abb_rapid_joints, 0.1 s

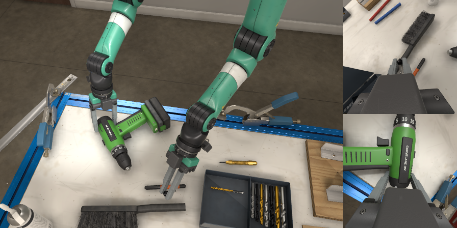R joints 1 -16 82 4 -49 -59, 225 -191 952, 30 5 -95, 80 -56 23, 57. L joints -15 -5 77 -7 -31 -7, 369 117 1016, 65 -11 -75, -38 -90 -20, 15. Torso joints 613. Base. Camera 591 239 1788, -50 -24 -83, -42 91 0
T_ROB_R: MoveAbsJ [0.9,-15.9,82.3,3.8,-48.7,-59.2], vmax, fine, tool0;
T_ROB_R: g_MoveTo 57.0;
T_ROB_L: MoveAbsJ [-15.0,-5.2,76.7,-7.4,-30.5,-7.3], vmax, fine, tool0;
T_ROB_L: g_MoveTo 14.7;
Set_torso [613.4];
Set_base [0.0,0.0,0.0];

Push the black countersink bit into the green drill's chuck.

T_ROB_R: MoveAbsJ [1.3,-15.9,82.3,4.4,-48.8,-60.0], vmax, fine, tool0;
T_ROB_R: g_MoveTo 47.2;
T_ROB_L: MoveAbsJ [-22.1,-1.4,74.3,-6.5,-32.9,17.2], vmax, fine, tool0;
T_ROB_L: g_MoveTo 0.0;
Set_base [-0.3,0.1,0.0];
